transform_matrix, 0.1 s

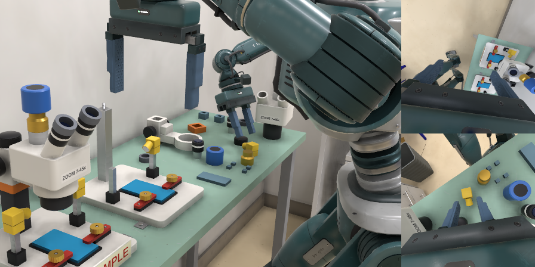R 231 -358 45, -38 33 -87, 66 75 0, 39. L 329 366 351, 1 -1 -100, 94 -35 1, 110. Base. Camera 175 1018 541, 12 -93 -35, -99 -15 4
right matrix: -0.653 0.656 -0.377 0.231 0.569 0.755 0.327 -0.358 0.499 -0.001 -0.867 0.045; gripper: 0.039
left matrix: 0.350 0.937 0.007 0.329 0.937 -0.350 -0.005 0.366 -0.002 0.008 -1.000 0.351; gripper: 0.110
base: 0.000 0.000 0.000

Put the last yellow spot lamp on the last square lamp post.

right matrix: -0.658 0.650 -0.380 0.230 0.563 0.760 0.324 -0.357 0.500 0.000 -0.866 0.044
